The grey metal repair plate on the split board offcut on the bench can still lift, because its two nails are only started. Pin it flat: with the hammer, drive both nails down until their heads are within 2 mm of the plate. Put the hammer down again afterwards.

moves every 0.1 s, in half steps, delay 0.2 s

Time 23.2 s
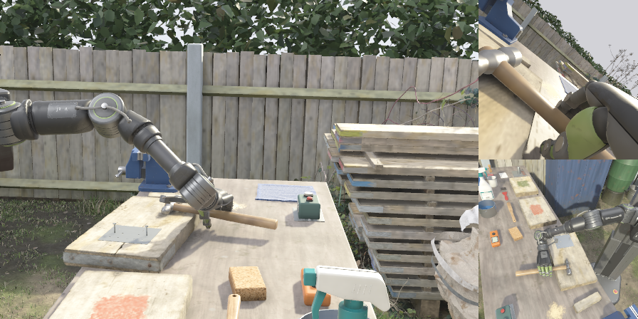C514 R485635631506590543528458586035t516526613i525580614m507574614r489573611l472569599e421567619

Rt500505500i500501500m500496500r500496500l500500501
Rt500505500m500496500r500496500
Rt500505500m500496500r500496500l500498500
Rt500505500m500496500r500496500l500495500
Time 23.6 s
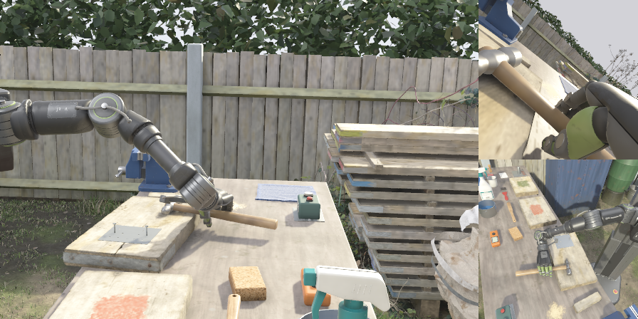C514 R485635631506590543528458586028t516532613i525584613m507569614r489568611l472571599e421567619

Rt500505500m500496500r500496500l500501500
Rt500500499m500495500r500495500l500502500
Rt500500499m500495500r500495500
Rm500495500r500495500
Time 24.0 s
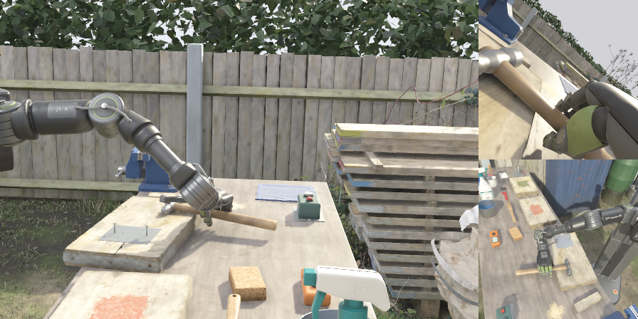C514 R485635631506590542528458586023t516535614i525584613m507564614r489563611l472567600e421567619

Rm500495500r500495500
Rm500495500r500496500
Rt501505498i500497500m500499499r500508500l500499500
Rt503522491i500488500m499496497
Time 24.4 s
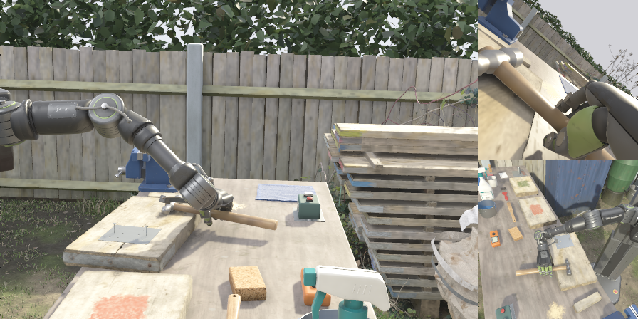C514 R485635631506590543528458586021t516534613i525584613m507558614r489558612l472568600e421567619

Rt506536480i499480499m499493495l500498500
R497496502t507537476i499479498m499491496
Rt505528482i499486498m500491496l500496500
Rt503523486i499485497m500487494r500493498l500495500
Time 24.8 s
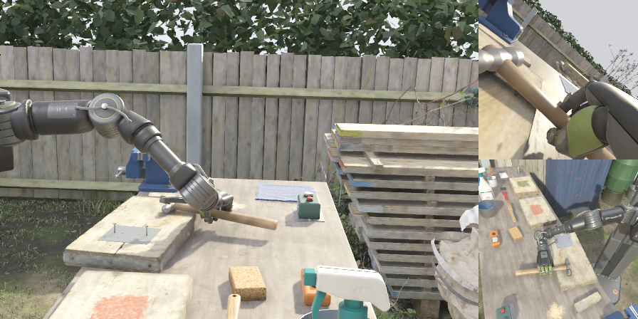C514 R485635631506590542528458586002t518545609i524573614m506555612r489565612l472568600e421567619

hold
Rl501495500
Rt503525484i500488498r500499500l501496500
hold
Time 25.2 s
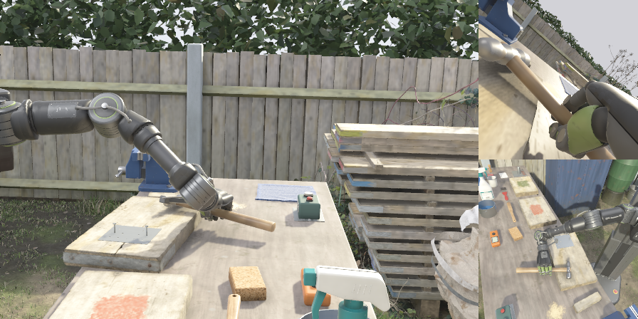C514 R485635631506590543528458586000t518548608i523569613m505555613r489560610l471566600e421567619

hold
Rt504526483r500502501l502498500
hold
Rr500503501l502497500
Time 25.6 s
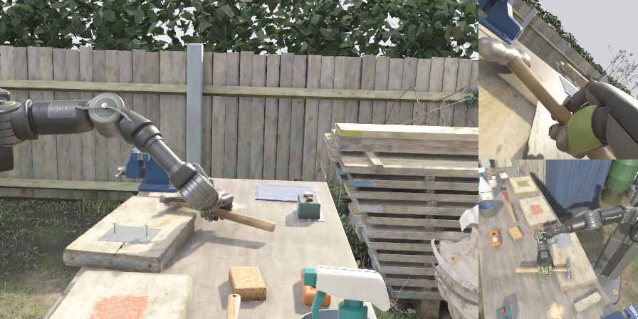C514 R485635631506590543528457586000t517547609i524571614m505554612r489560610l471566600e421567619

hold
R497496499t503522487i500484496m500489495r500495498l500496500
R497488499
R497478499
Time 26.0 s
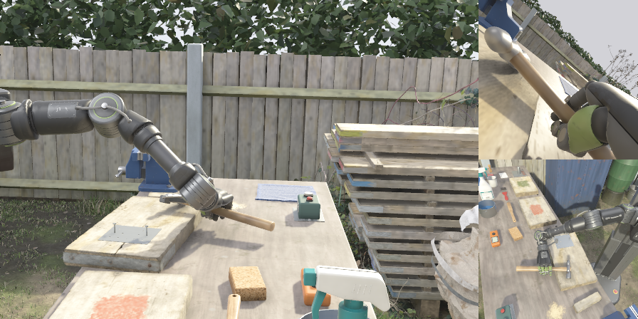C514 R485635631506590543528457586000t518551607i524569614m505551611r489563611l473564599e421566619

R496462500t503524485i499490498r500499500l500496500
R496446500
R496436500500498500500t503526484i499489497m499488494
R496436500t503528484i499487496m499489496r500499500l500497500
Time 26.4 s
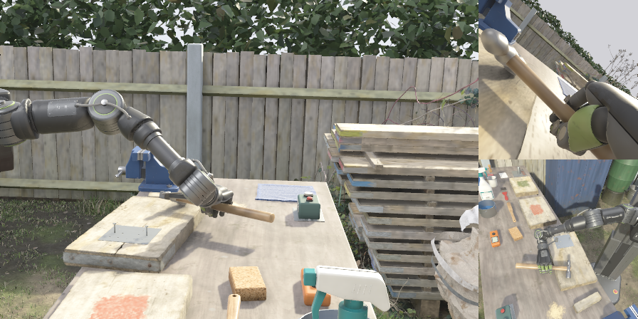C514 R485631631506590543528458586000t518550608i525565613m506550612r489557609l473563599e421564620

R498444501l500497500
R497460499t503529483m499489495l501496499
R496476500t503530481m499488493r500499500
Ri499488497m499487493
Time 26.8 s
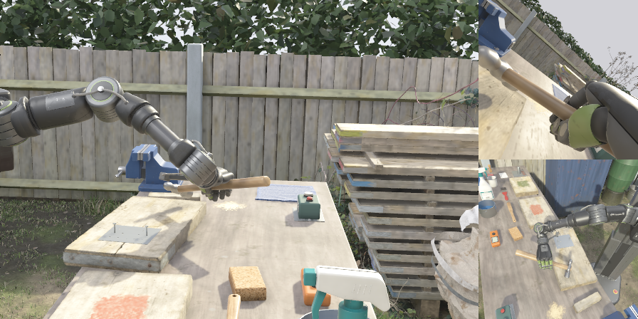C514 R485620631506590542527458586000t517551609i524563612m506549613r489557610l472560599e419556622

Rr500499500l500501500
hold
Rt504531480i500485496r500499500l499502501
hold
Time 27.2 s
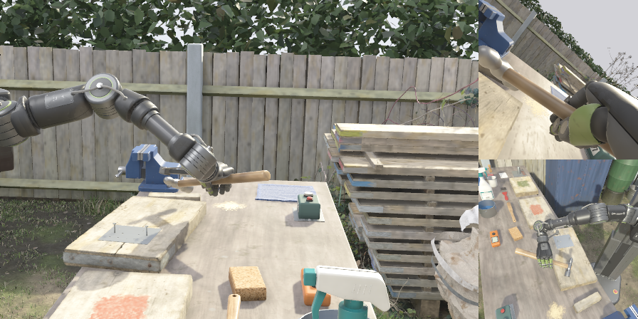C514 R485617631506590542527458587000t517551610i523565613m506550614r489556610l473557598e419555622

hold
R496496500m498487492r500499500l500497500
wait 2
R496496500502500503500m498487493r500499500l501497499
hold
R494490499
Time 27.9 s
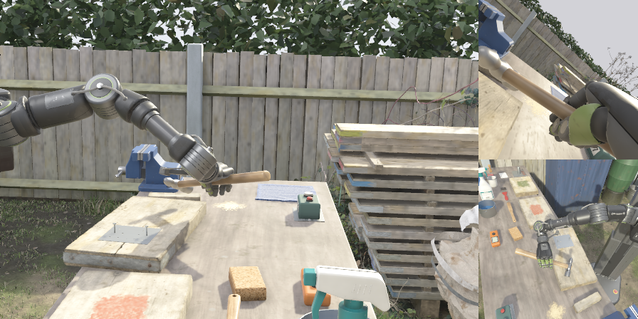C514 R485618631506590542527458586000t517550611i525565613m506549613r489554610l472558599e419555622

R494474499m498486492r500498499l500501500
R491458494499504506500
R482444480496512512500l500502501
R472442464493520519500m498486491l500503501
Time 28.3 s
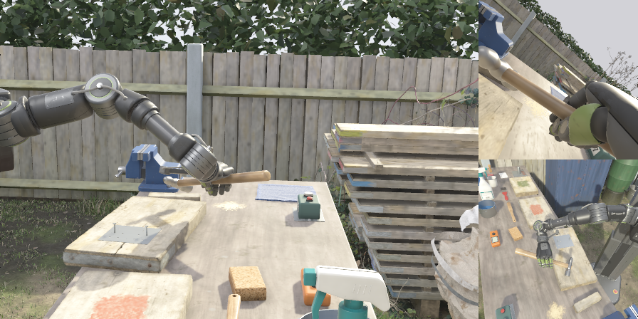C514 R485616631505590543528458586000t517550611i525565613m506549614r489553610l473556598e419554622

R459450443490530528500r500501500l500501500
R449462428486538538500m498486492l501498500
R442470421485542543500
R434474417483544544500l501500500e482472509
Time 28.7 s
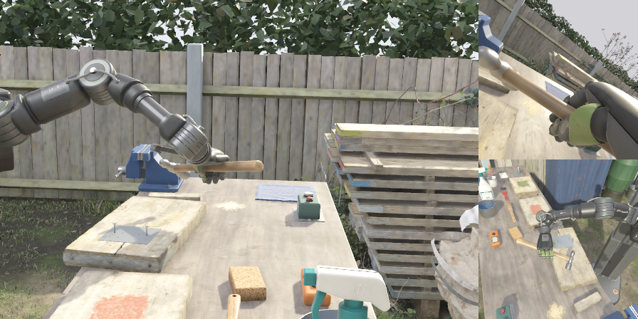C514 R480606623500593537544467583000t517550611i525565613m506548613r489552609l473560599e415545625

R427474414483544544500l500499500
R421474411483544544500
R419476412483542544500
R416478414483542544500
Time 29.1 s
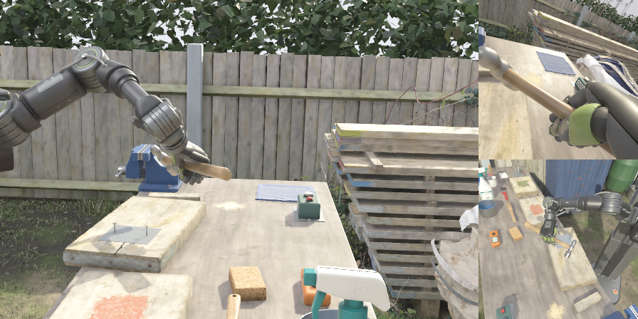C514 R467601606482594529575494566000t517550611i525565613m506549613r489553609l473560599e411539628

R410478416485542543500
R405478416485542543500
R404478419484542541500
R405478423484540541500t504531480m498485491l500498500
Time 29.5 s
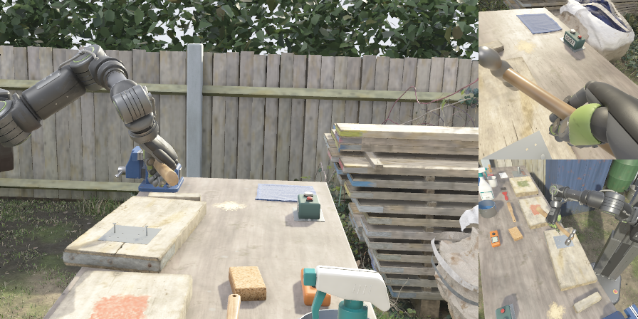C514 R450597587463589526588525539000t517550611i525565613m506549613r489553609l473559599e410538629

R410480432486536538500e501496473
R420484442489530531500e496488472
R441488460493520522500e499496477
R462492475495512515500
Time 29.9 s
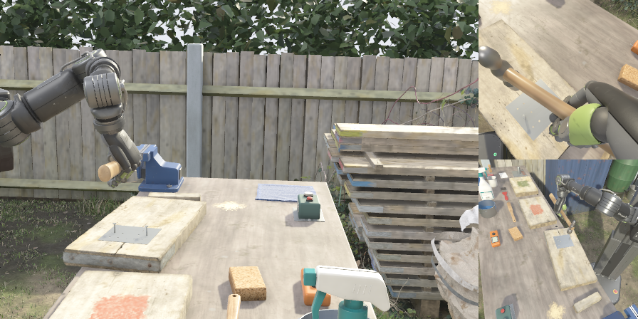C514 R430593571448580530585553508000t517550611i525565613m506549613r489553609l473558599e411540626

R483494489498504508500
hold
hold
R499496503502500499500m498484490
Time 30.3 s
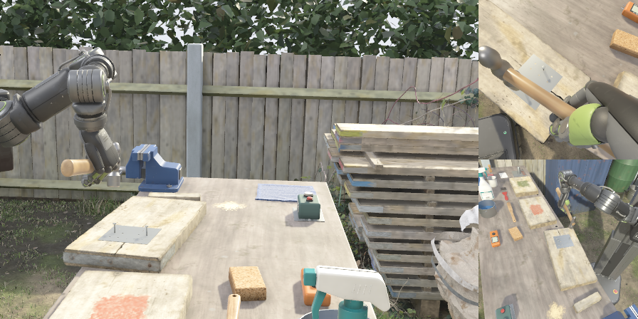C514 R422591565442575532578562497000t517550611i525565613m506549613r489553609l473558599e412539623

hold
R499498503503500498500
R499502506507498496500
R500558507507496493500
R503686505e526544478
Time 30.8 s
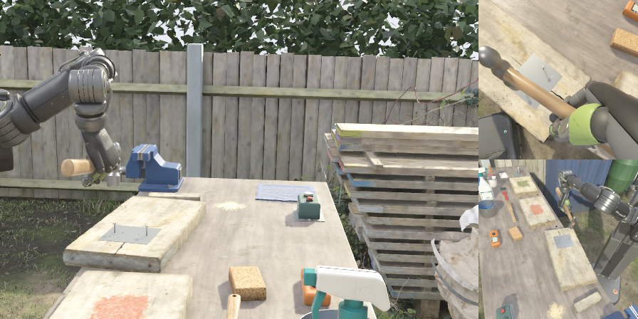C514 R422591565442575533578562498000t517550611i525565613m506548613r489553609l473558599e412539622

R500696504e529550474
R498484501e497494502
R498362501499500498500t507535474m499490494r500501500l500498500e480462520
R494520509e503506498
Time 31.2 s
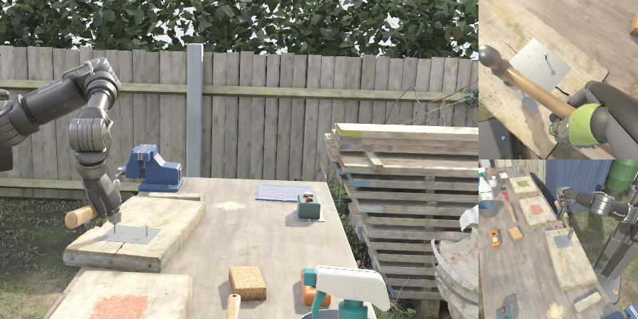C514 R422618566443574534579561501000t517551610i525563613m506548613r489553609l472558599e415546619

R493634507e520538475
R501480497t506532477i498486496m499489494l500498500e497496499
R504362495e480462520
R495518508e503504493
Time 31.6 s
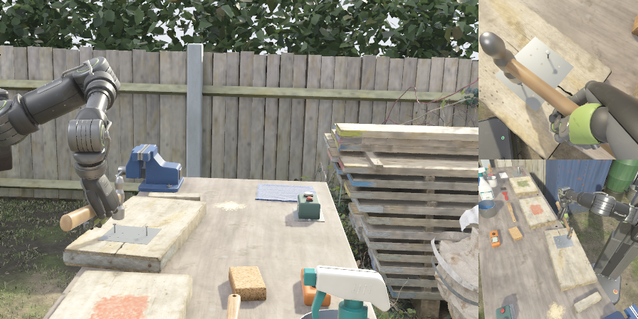C514 R422620567442574534579561501000t518555609i525564613m506548613r489554609l472557599e415545620

R491632508i499483495m499490494r500501500l500501500e520536475
R499478498e497496499
R502308496e472450523
R491330508i499484495l501499500e474456519
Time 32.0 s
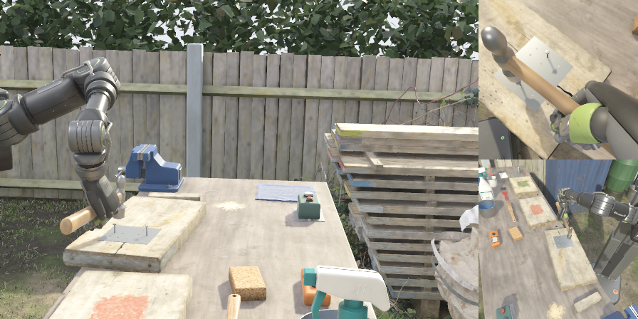C514 R421620567443575534579561500000t518555609i524565613m506547613r489554609l472555599e416546619

R487432509
hold
hold
R501498502
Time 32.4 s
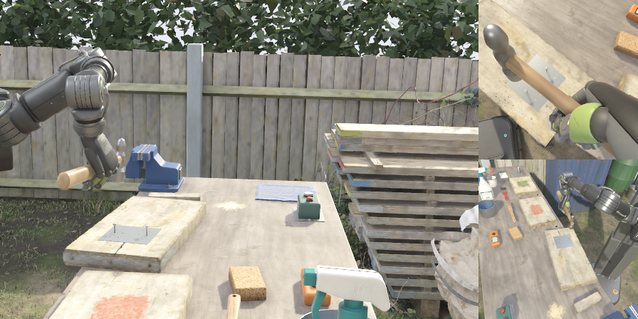C514 R421593567443575533580560500000t518556608i525564613m506547613r489555609l472556599e412540622

hold
R491498504492492491500
R490504499480482484500
R493506500484482486500
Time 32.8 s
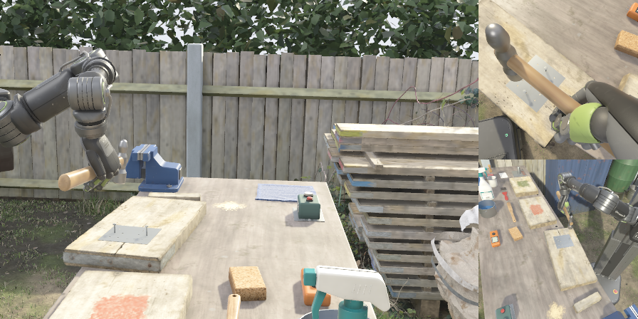C514 R422594566443575533579561500000t518556608i525564613m506547613r489555609l472556599e412540622

R497510502493490493500
R503612501
R503730501e534554461
R497606499e514522481
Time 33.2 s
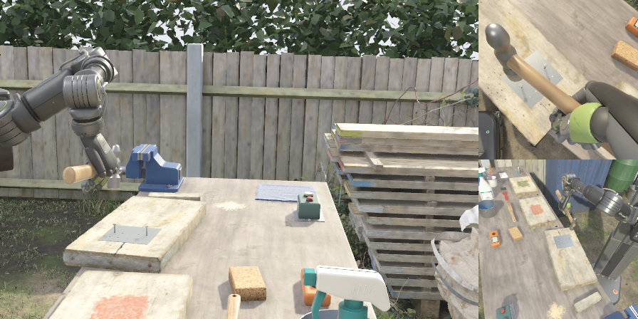C514 R421598566446582519584554502000t518556608i525564613m506547613r489555609l472556599e412541627

R497370502e478464521
R496410505t505523482i498481494m499495497r500501501e486476519
R490620511l500501500e519532471
R496590500m499495497e516524480
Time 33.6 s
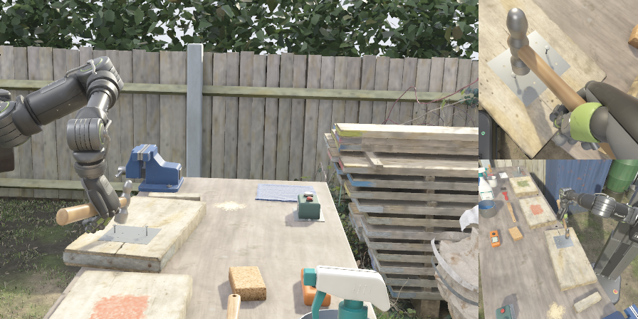C514 R422611564446582520583555503000t518560606i525567613m505543610r489555609l472555598e413542626

R506374494r500499500e481468519
R501414502t506524481i497484496m499496498r500498499l499503501e486476516
R489620512e519530471
R493584504i497483495e513522480
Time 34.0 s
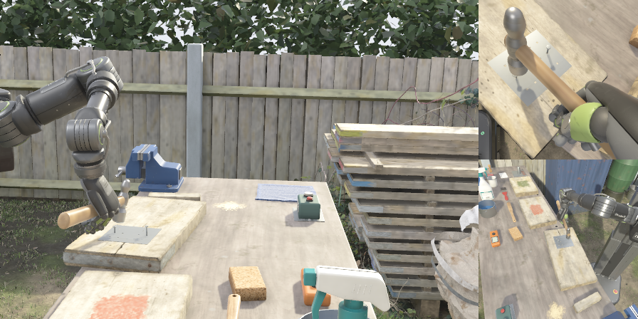C514 R423606564446582519584554502000t518560606i526565613m505542610r489556610l473554598e413542627

R504374495l501500500e480468518
R503412501l501499500e486476516
R490620511l500498500e519532471
R495584503e514522481
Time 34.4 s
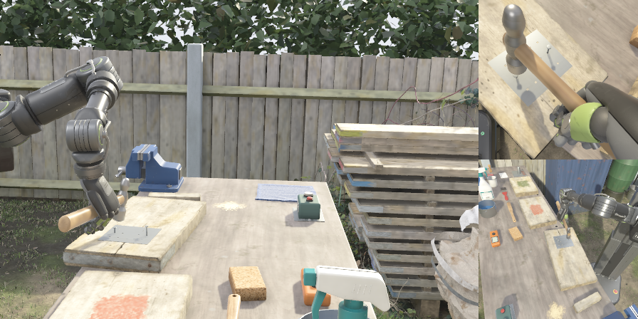C514 R422611564446582519584555503000t518561606i525566613m505542610r489554609l472557599e413543626

R504360495e479466519
R500296500l500501500e469448530
R486386511t506524481e482474509
Re497494495
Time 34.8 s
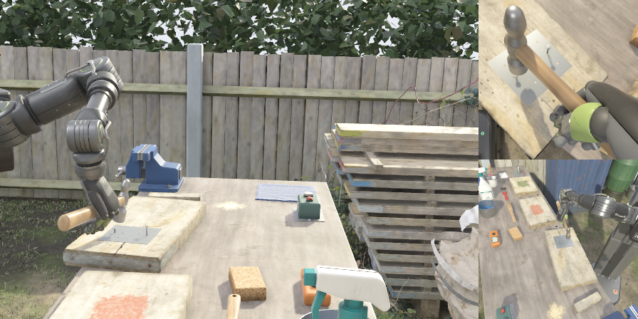C514 R422604564446582519584555502000t517561606i525566613m505542610r489554609l472555599e412540628

R503496498l501499500
R505498497l501499500
R500498500494496494500
R499500503485490488500
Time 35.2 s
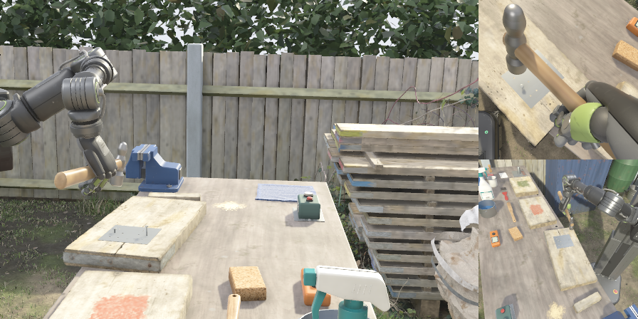C514 R421597566446582519584555502000t517561606i525566613m505542610r489554609l472556599e411540628

R501502502479486485500l500501500
R503502501479484485500
R503502501485488488500
R500508500l499503501
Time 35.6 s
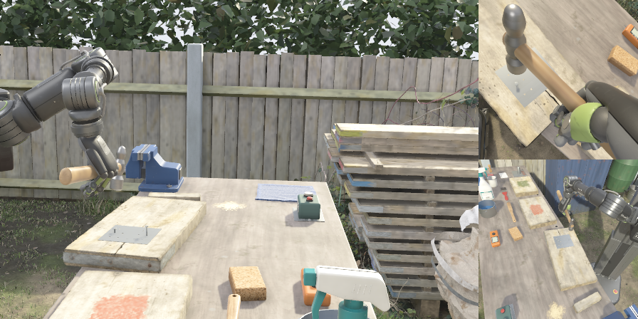C514 R421599565451587505587549502000t517561606i525566613m505542610r489554609l473555598e410540634

R500606500e517520486
R501728502e540548455
R498626504l501500500e521524477
R498382501l501499500e478470521
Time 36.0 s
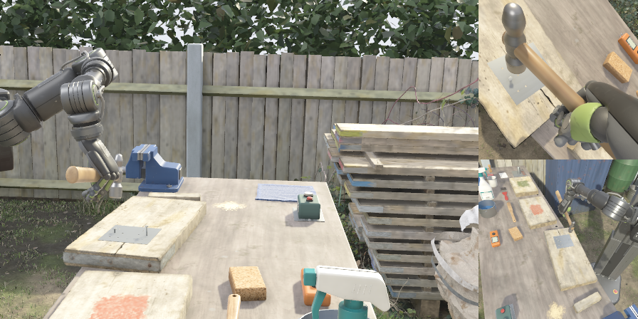C514 R422607564454589499589546504000t517561606i525566613m505542610r489554609l472556599e411541635

R496376505l501497499e477470527
R490590511e516520477
R497632502e524528468
R506432494l500501500e488482510
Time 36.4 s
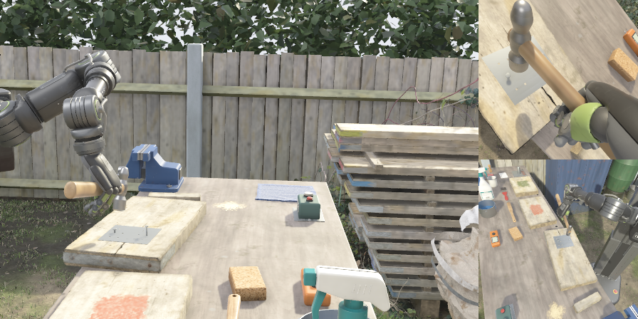C514 R422612565455589499589545503000t517561606i525566613m505542610r489554609l473555598e413544632

R503356498e475466531
R490534511l500502501e507508493
R488642508e528532465
R501482497e497494502
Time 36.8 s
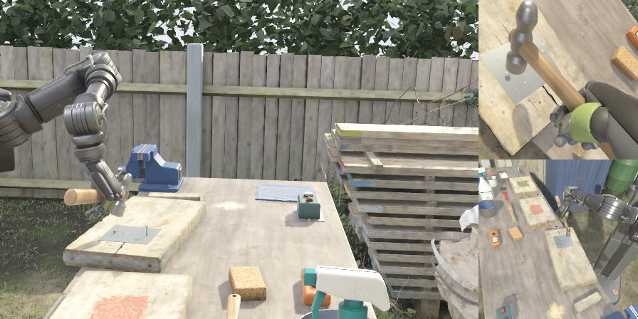C514 R423610564455589498589545503000t517561606i525566613m505541610r489554609l473555598e412543633

R505348497l500499500e473464532
R495488508e498496504
R488646510l500498500e528532465
R497532499l500499500e506506491
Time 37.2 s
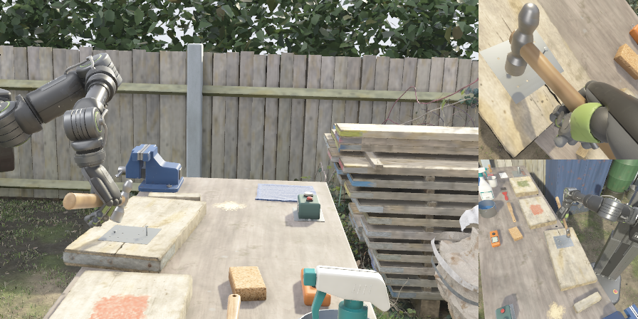C514 R423611564454589499589546504000t517561606i525566613m505541610r489554609l472557599e411542634

R504330495e469460530
R496308505l500501500e467458531
R486408511e487480509
Rl500502500e500496496
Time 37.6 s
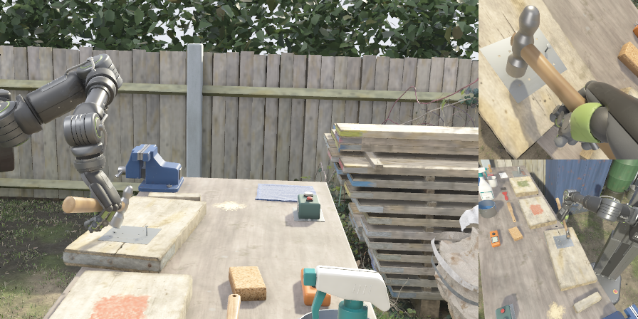C514 R424611563454589499589546504000t517561606i525566613m505541610r489554609l472555599e411542634

R505500497
R503498498502500499500
R499494503499494487500
R502494506494486473500
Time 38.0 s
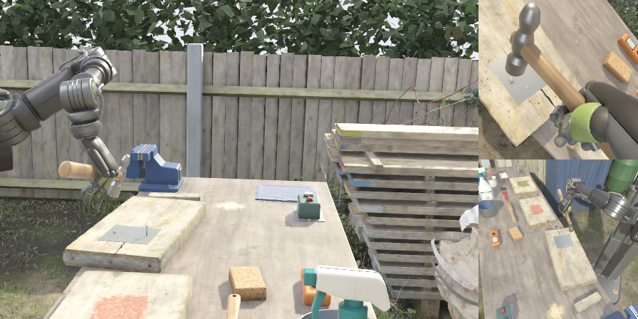C514 R422601564454589499589546504000t517561606i525566613m505541610r489554609l473554598e409540635

R503496505491482468500
R504498502492484469500
R503498501496490479500
R501518502
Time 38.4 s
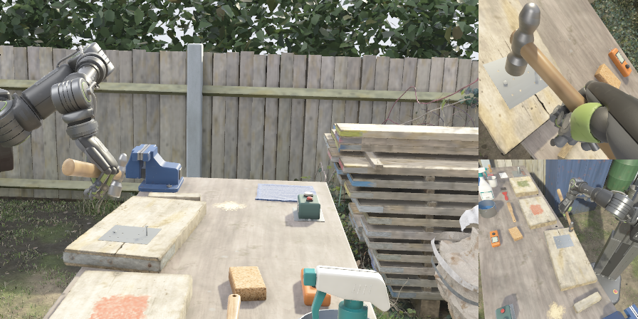C514 R423601564468594492594533509000t517561606i525566613m505541610r489554609l473554598e406536637

R501630502
R498724504e549536421
R497578502e515508471
R498350501e464468547
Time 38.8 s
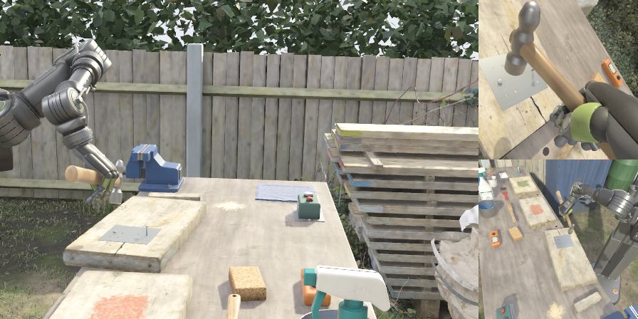C514 R425611564477597488596524513000t517561606i525566613m505541610r489554609l473554598e407536635

R494504509503500498500
hold
R501502502t506523482
Rl500501500
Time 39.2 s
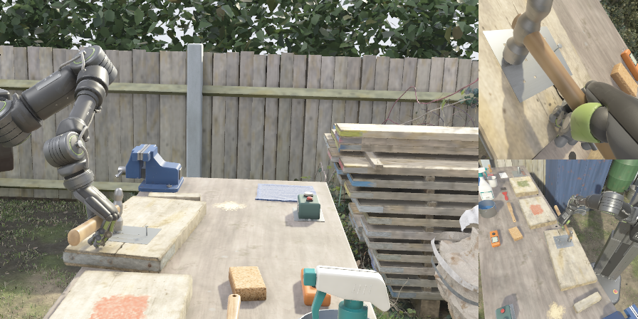C514 R424628565477597490596524513000t517561606i525565613m505541610r489554609l472555598e411539627

R498498501
R497494502
R498482501
R504464500i498483495l499503501
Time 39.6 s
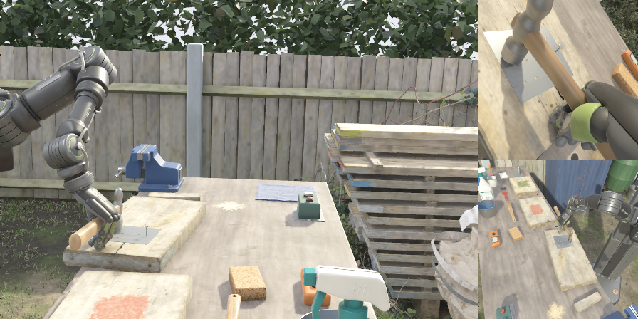C514 R424629564477597490596524513000t517561606i525565613m505541610r489554609l473555598e411539627

R515442497503500501500
R526426495506500501500l499502501
R545414492509500499500l500499500
R557412489512500500500
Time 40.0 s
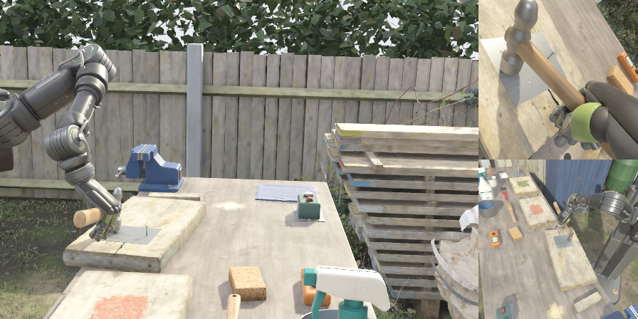C514 R426622564477597490596524513000t517561605i525566613m505541610r489554609l472556599e409538630

R561420487513500499500
R553434487512500500500l500501500
R539452491511500498500
R524468496
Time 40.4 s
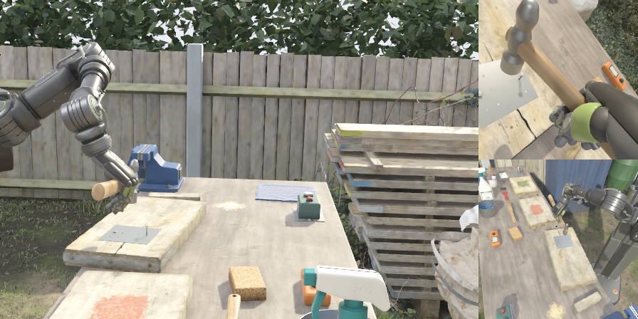C514 R438604561477597497596523515000t517561605i525566613m505541610r489554609l472555598e409536627

R510482501
hold
Rm500498498
hold
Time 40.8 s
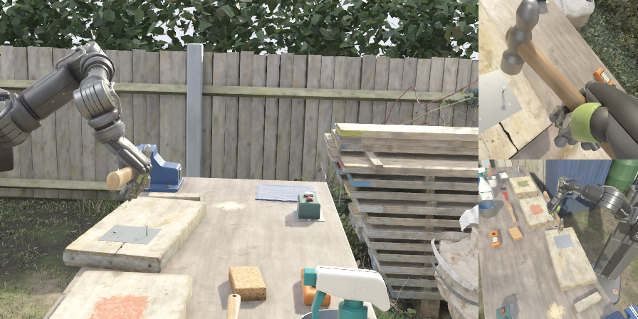C514 R443599560477597500596523516000t517561605i525566613m505541610r489554609l473554598e409536626

hold
Ri498482494
R499496503m500500501
Rt507523482
R499496503i498483495m500499499
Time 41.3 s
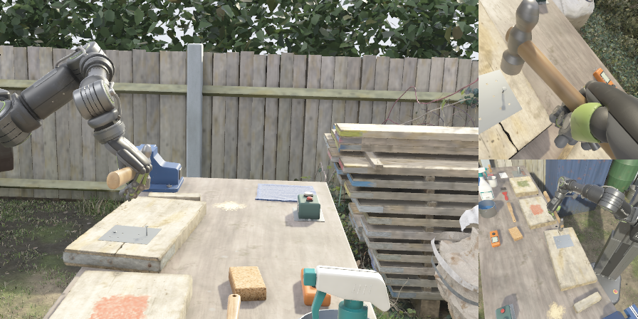C514 R443599560477597500596523516000t516562605i525565613m505540608r489554609l473555598e409536626

Rm499497498
hold
Rm500499499
R497494499500504493500
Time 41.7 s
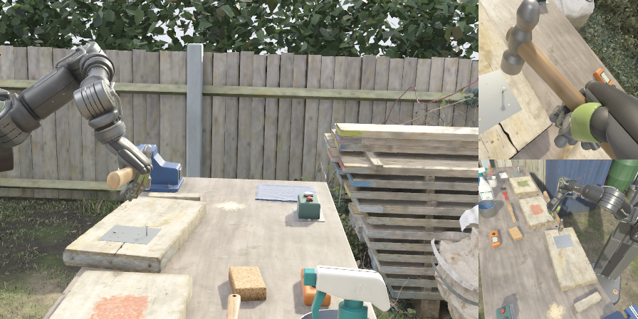C514 R443599561477597500596523516000t517562605i525566613m505540609r489554609l473555598e409536626

R495490496499508487500
R492490495499506487500
R494496499m500500501
R500598500
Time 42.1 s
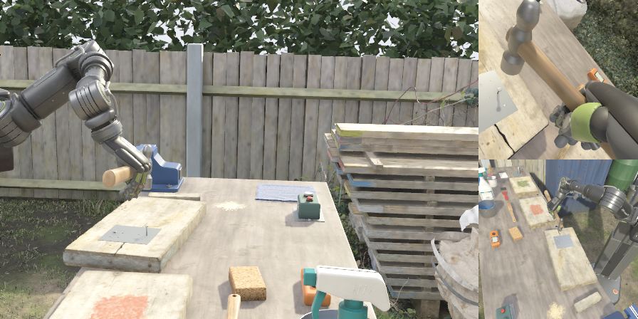C514 R443599560483598499598517512000t517562605i525566613m505540608r489554609l473555598e408536626

R503728501e541552438
R498632501m499498498e520526465
R498390501e477470527
R494394506i498483495e481472529
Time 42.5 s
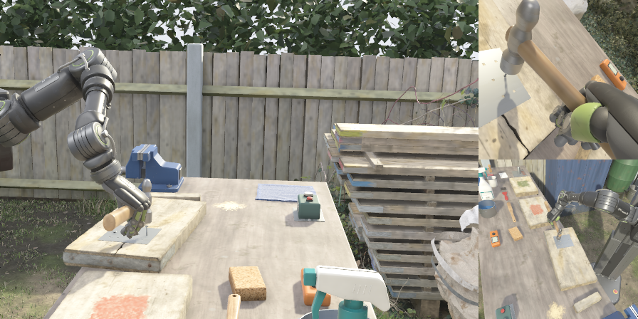C514 R444626559483599500598517512000t517562605i525566613m505541610r489554609l473556599e413541620

R490610514501500497500e521530463
R494606502m500500501e519524466
R506390491e478472529
R503392501l500499500e480472532
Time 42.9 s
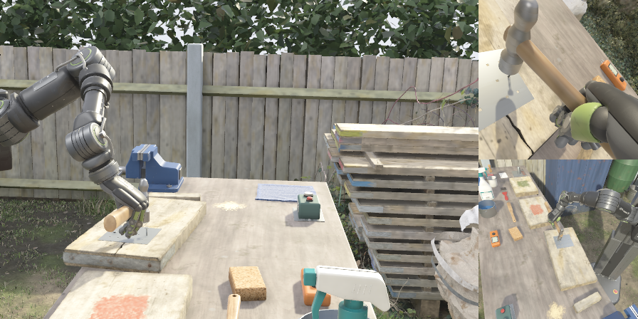C514 R443626560484599499598516512000t517562605i525566613m505540609r489554609l472556599e413541619

R490600514m500498498e520528465
R490600507t506523482l500501500e520526468
R503388493e480472527
R503394501m500501500e480472532
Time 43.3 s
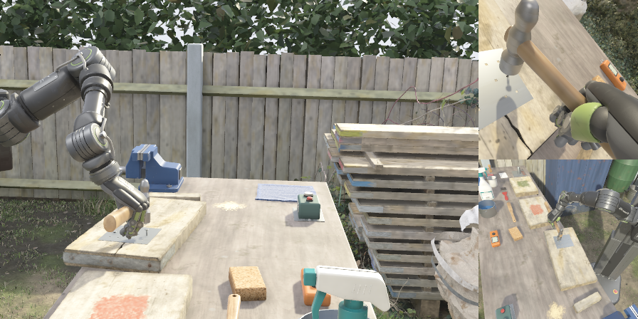C514 R442627561484599499598516512000t517562605i525566613m505540609r489554609l472555598e412539621

R492604513t507523481m500501501e519528464
R492600505e520526468
R503382493e478472529
R500292500t506522482e463450550
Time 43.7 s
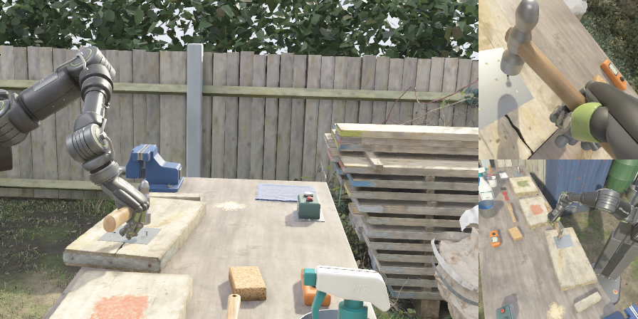C514 R443626560484599499598516512000t516562605i525566613m505540609r489554609l473554598e412541620

R487374513e478474524
R490468507e496494500
Re501500494
hold
